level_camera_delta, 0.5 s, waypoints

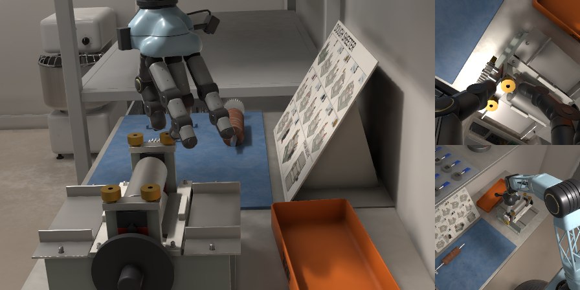R -90 297 915, 1 100 0, 53 0 -85, 32, tips 0 -29 175, 30 123 158, 0 26 178, -30 124 157. Camera 503, -1 35 94, 100 4 0

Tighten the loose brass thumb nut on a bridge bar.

R500499500500388500499t500500500i500502498m500499500r500500500
